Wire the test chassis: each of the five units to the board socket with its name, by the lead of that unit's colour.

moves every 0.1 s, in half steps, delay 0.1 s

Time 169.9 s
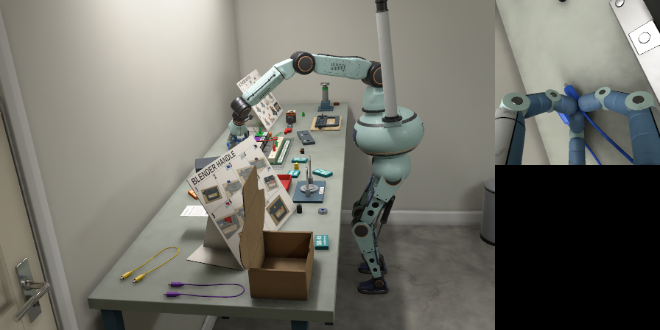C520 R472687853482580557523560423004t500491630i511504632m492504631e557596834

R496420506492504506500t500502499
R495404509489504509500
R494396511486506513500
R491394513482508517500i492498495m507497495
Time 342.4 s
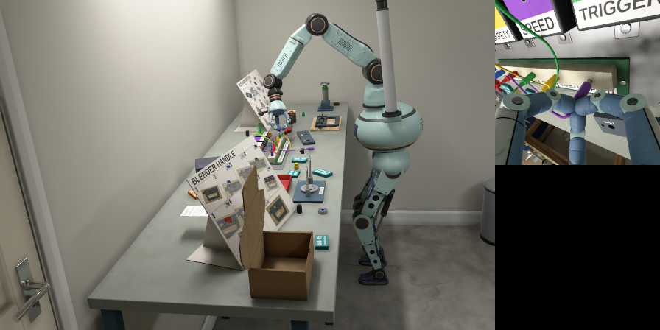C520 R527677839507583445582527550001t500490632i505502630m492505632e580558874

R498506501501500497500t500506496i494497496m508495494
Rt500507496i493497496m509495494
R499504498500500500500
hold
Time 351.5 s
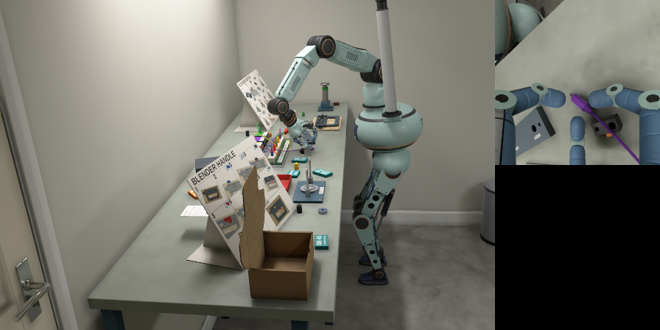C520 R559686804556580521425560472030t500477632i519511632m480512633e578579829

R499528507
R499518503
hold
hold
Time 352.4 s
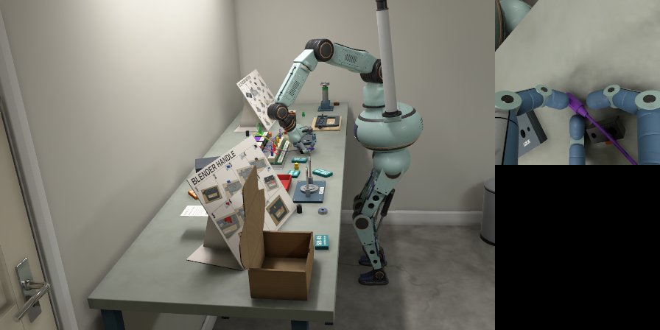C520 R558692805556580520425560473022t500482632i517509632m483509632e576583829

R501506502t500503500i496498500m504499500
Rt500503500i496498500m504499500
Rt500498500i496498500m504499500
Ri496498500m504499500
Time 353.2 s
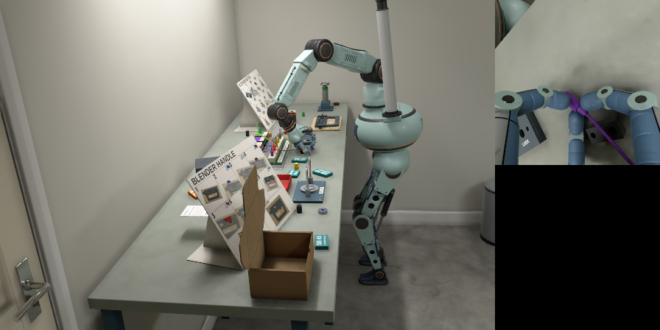C520 R558692806556580520425560473013t500483632i512506632m488505632e576583830

Rt500505497i493497496m506498496
Rt500502500i496499498m503499499
Rm503499498
hold
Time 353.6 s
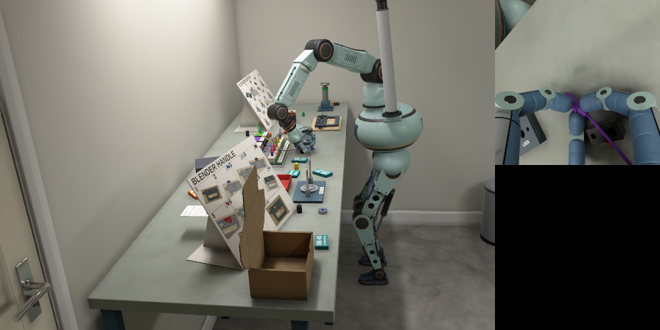C520 R558692806557580520425560473011t500485630i511505632m488505631e576583830

hold
R500500500
R500494500
R500490500
R500484500t500502499i496498498m504499498
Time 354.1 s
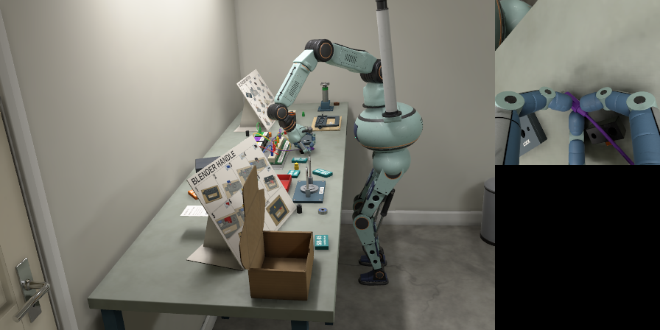C520 R558691805557580520425560473010t500485631i511505632m489505631e576583830

R500480500t500503499i495498498m505498498
R500474500t500503498i495498497m506498497
R500472500i494497496m506497496
R501474502t500503498i493497495m507497495
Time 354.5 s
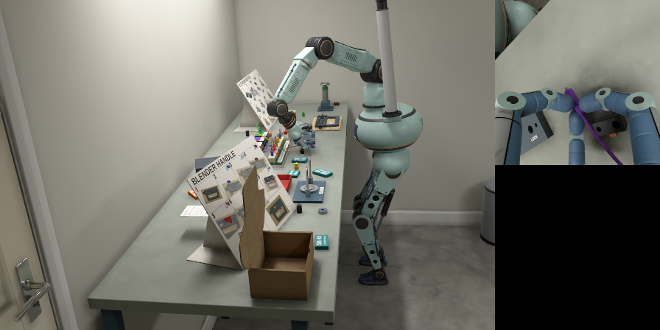C520 R558687805557580520425560473008t500487631i510505632m489505632e577580830

R500484500i492497495m507497495
R500494500t500504498i492497494m508496494
hold
hold
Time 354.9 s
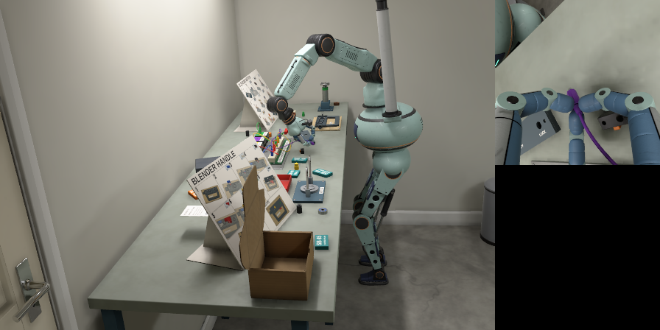C520 R558684806557580520425560473008t500487631i510505632m489505631e578578831

R500480500
R497456499498500501500
R496428500495496504500
R495406502492492506500
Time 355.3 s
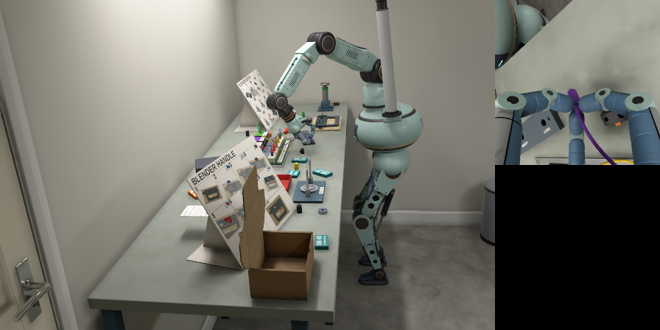C520 R558679805556580519424560473008t500487631i510505632m489505631e579575832

R490392502485488511500
R486390502482484513500
R482392504481480515500
R480396505477478517500
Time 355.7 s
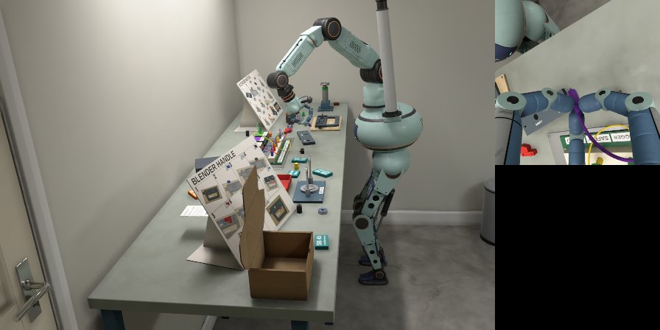C520 R555654806547587515423548458008t500487631i510505632m489505631e591556840

R480410505478476519500
R478418506478474519500
R478428506481474520500
R477436508481474520500
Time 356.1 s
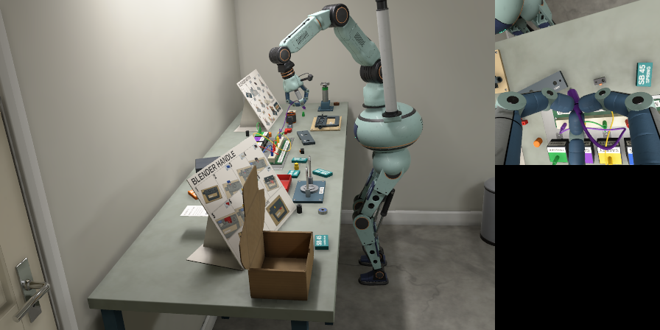C520 R550635807531595507427528438008t500487631i510505632m489505631e600545848

R477442508482472519500
R477450508485470520500
R477456508485468520500
R476462509487468519500
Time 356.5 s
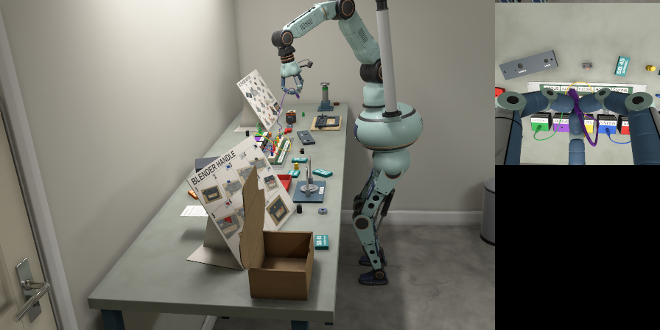C520 R545624808516599499440509421008t500487631i510505632m489505631e607539853

R475470512489468518500
R473478512490468516500t500503499i491497494m509497494
R472484515490466516500
R472490515491464515500t500505497i491496494m509496494
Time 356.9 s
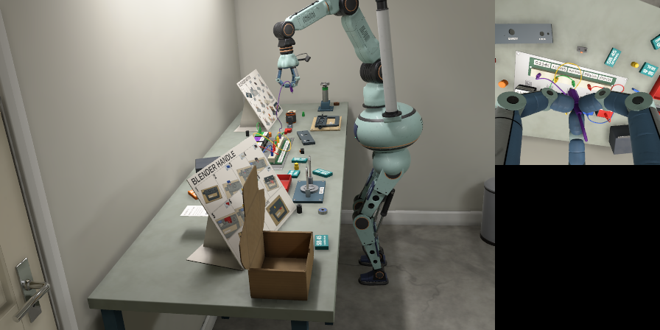C520 R539618811504600493461495408008t500487631i510505632m489505631e611536857

R473496517495464513500
R469498519495464513500m509495495
R468498517496462511500
R467500519497462508500
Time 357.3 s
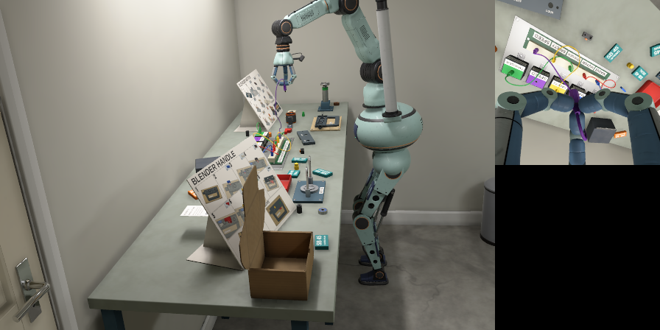C520 R533617814498599489484489402008t500487632i509505632m490505632e611536859

R465506520498462505500
R463510521499462503500
R462516522498460501500
R458524524498460501500
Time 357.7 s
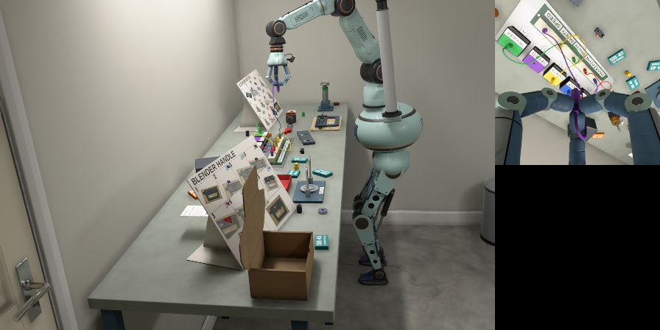C520 R525618819498599486517486402007t500487632i509506632m490505633e604539859

R456534524497460499500
R454542525498462496500
R451554527497462493500
R450564525496462491500
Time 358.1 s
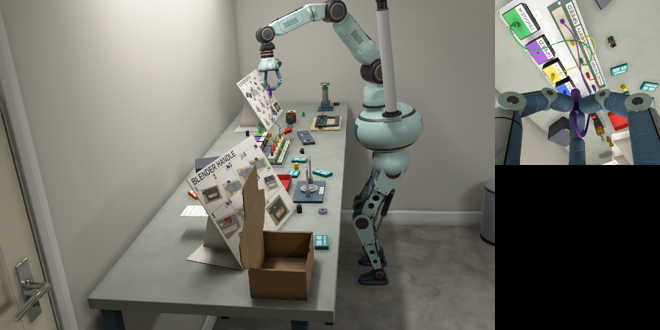C520 R517624824504599484542484410007t500487632i509506632m490505633e596545859

R450578525496462491500
R451588527496464491500
R454598523494468492500
R459602521494474492500
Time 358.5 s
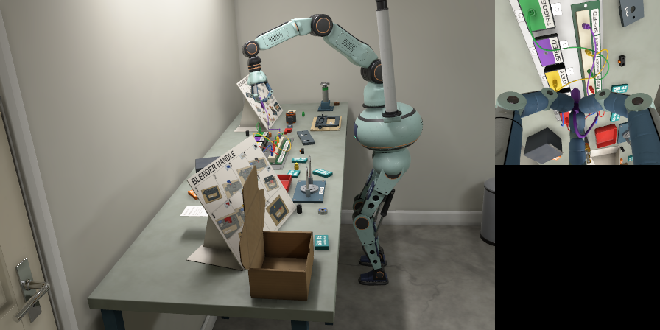C520 R507640829516597484563477426007t500487632i509506632m490505633e579561859

R470602516496480495500
R481598511497486497500
R489578505499492498500
R495556502
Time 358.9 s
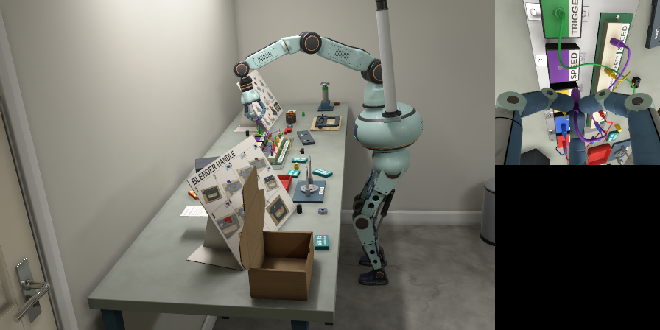C520 R500665833524595483573470439007t500487632i509506632m490505633e566581859

R498530501500500500500
hold
hold
hold
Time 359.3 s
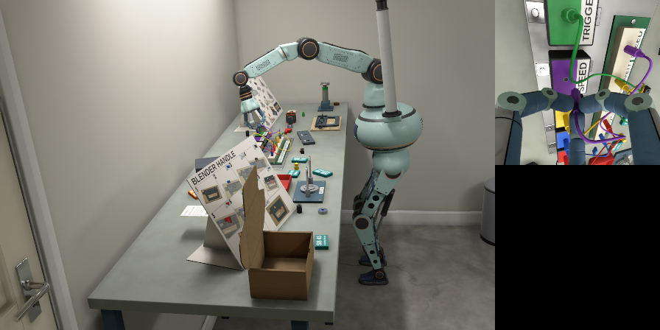C520 R499670834525595483574470439007t500487632i509506632m490505633e565584859

hold
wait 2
R500500500502500505500
R501500502502500510500
R501500502504500514500
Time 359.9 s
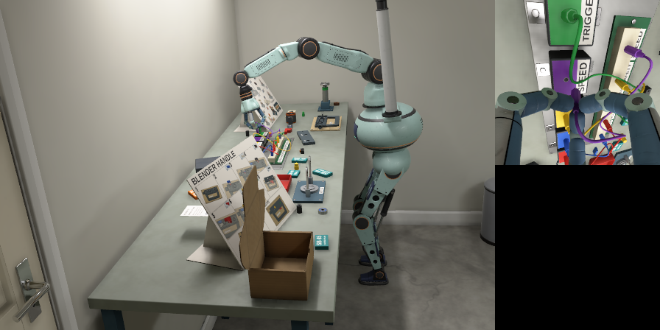C520 R499670834523596484574472439007t500487632i509506632m490505633e566582859

R502502504507500515500
R501502502507500515500
R501502502506500513500
R501502502506500513500
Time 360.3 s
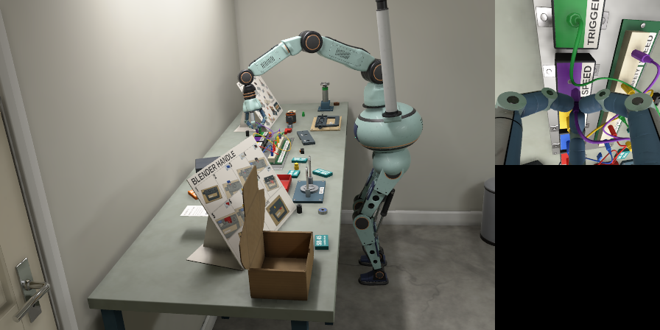C520 R499671834513598488576482438007t500487632i509506632m490505633e569575858

R500502504507502515500
R502502504507502515500
R501502502505500511500
R500500500502500505500
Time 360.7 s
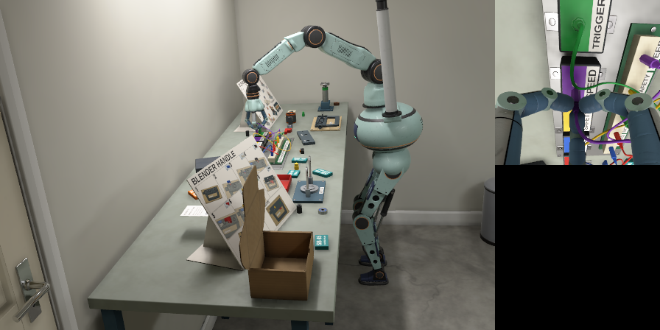C520 R499671835503600492577493437007t500487632i509506632m490505633e573570858

hold
hold
hold
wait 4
R501508502
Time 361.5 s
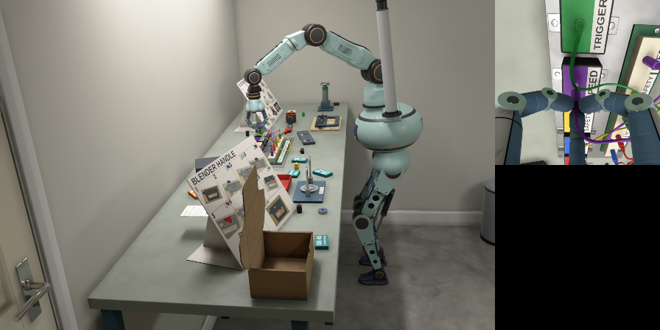C520 R499671835501600493577495437007t500487632i509506632m490505633e574568857

R503514501
R501516497
R499514494
R498512492
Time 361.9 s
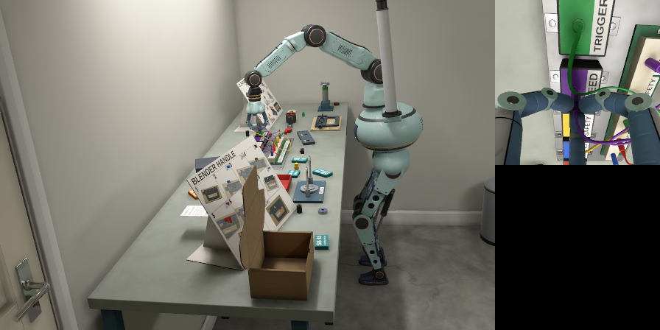C520 R499674835501600493577495437007t500487632i509506632m490505633e573569857

R498510492
R498510496
R500510500
R501508502
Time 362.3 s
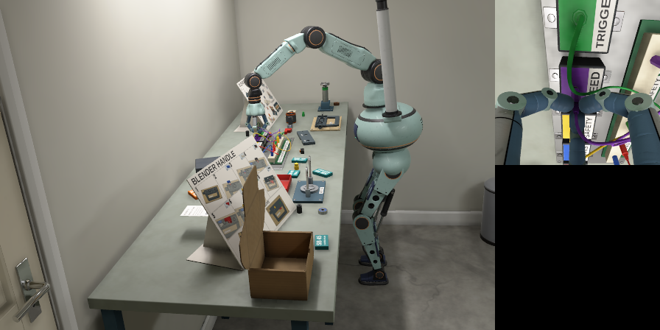C520 R499676834501600493577495437007t500487631i509506632m490505633e572571856

hold
hold
hold
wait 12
R500508500t500507496i490493492m511494491
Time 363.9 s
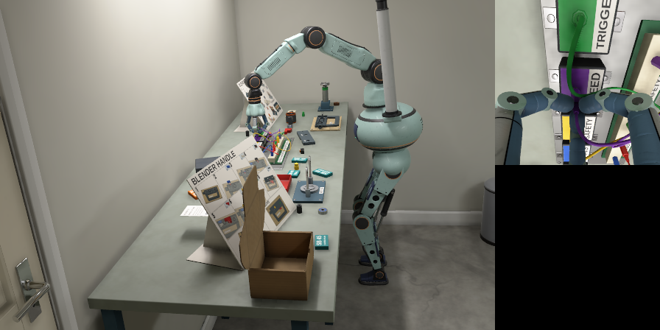C520 R499676834501600493577495437007t500487631i509506632m490505633e572571856

R501514497t500510494i486491488m515491487
R502518499t500511494i485491488
R501522502
R500518504t500511493
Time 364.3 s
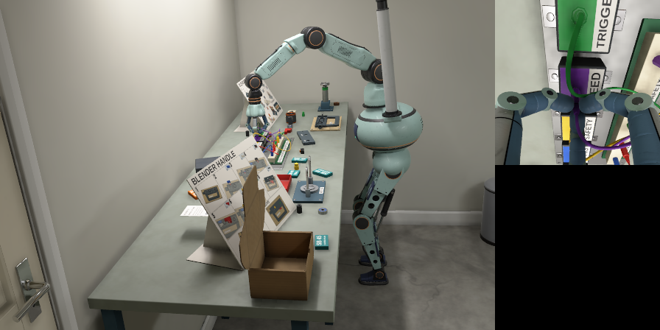C520 R499677833500600493577496437007t500487631i509506632m490506632e572571856

R502514505
R502514505
hold
hold
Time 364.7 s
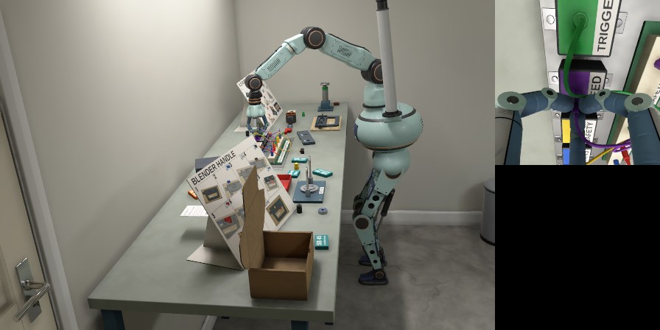C520 R499678834500600493577496437007t500487631i509506632m490506632e572572857

R501508502
R502504499502500499500
R502500499
R500498500
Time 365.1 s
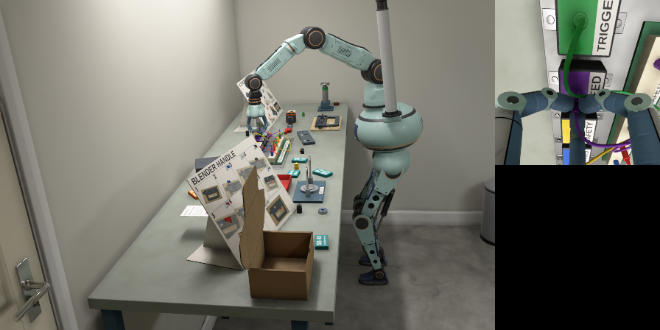C520 R499678834500600494577496437007t500487632i508506632m490506632e572571856

hold
R501498502
Rt500508495i490494491m511494491
R500498500t500501498i500499497m502499497
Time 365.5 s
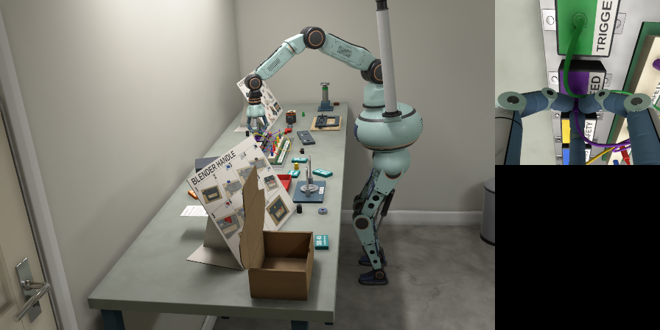C520 R499677834501600494577496437007t500487632i508505632m490506632e572571856

Rt500496500i506503500m495503500
Rt500495500i508504500m494504500
Rt500495502i508504502m493504501
Rt500498501i504502501m497502501
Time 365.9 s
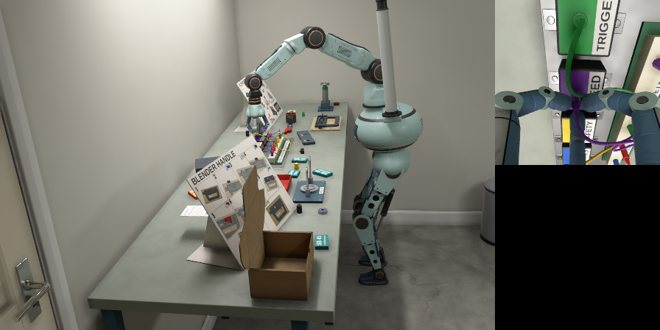C520 R499677834500600494577496437016t500483632i513508632m486508632e572571856

hold
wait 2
R500486500t500488501i510506500m490506500
R500470500t500483504i515509504m485509504
R502462499m486508504
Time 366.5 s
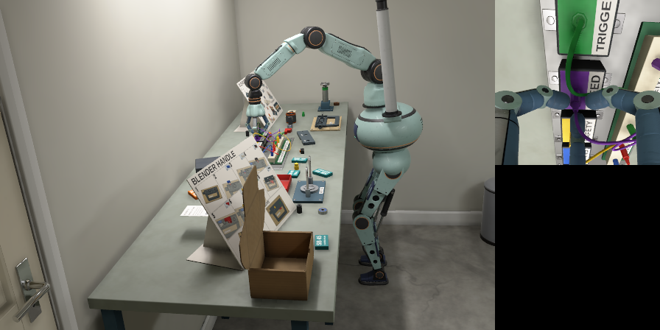C520 R499676834501600494577496437024t500480633i517510633m483510633e572571857

R502458499
R501444502499500503500
R503426501500500504500
R510408502499500512500
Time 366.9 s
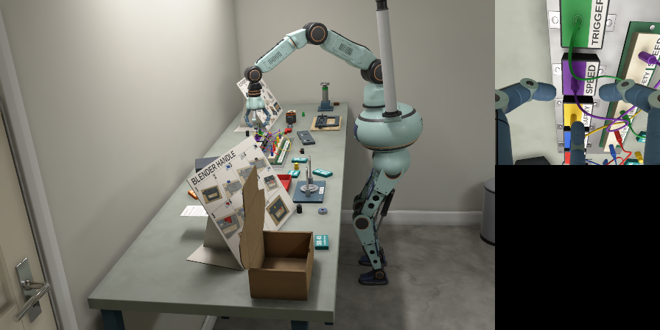C520 R499666834500600494577496437054t500465637i530518636m470518637e576566857

R515400504497500521500
R520402506495500528500
R522414505496502530500
R520432504496502526500
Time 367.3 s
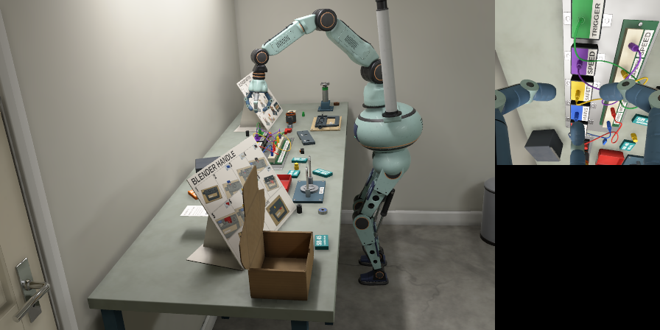C520 R502646835485599492577506437055t500465637i531518636m469518637e589550860

R512452501497500517500
R504474500
hold
hold
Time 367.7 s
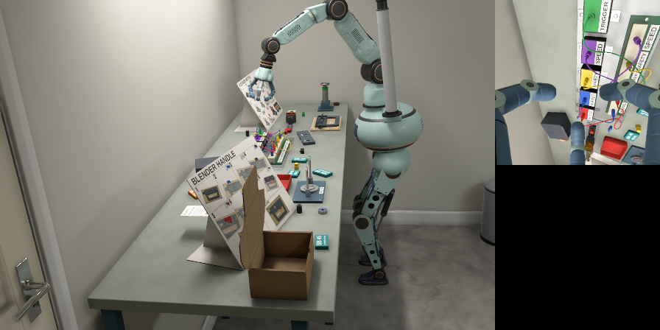C520 R504634835471595490575516436055t500465637i531518636m469518637e600542863

hold
hold
hold
hold
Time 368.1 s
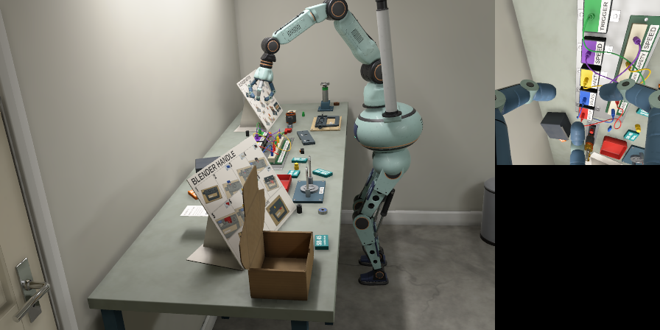C520 R504635835472595490575516436055t500465637i531518636m469518637e600542863

hold
hold
hold
hold
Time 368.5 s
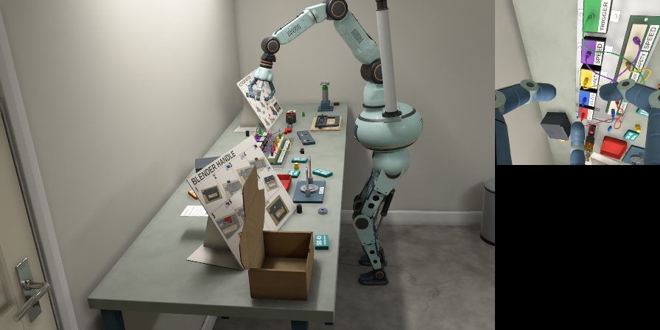C520 R504635835472595490575516436055t500465637i531518636m469518637e600542863

done
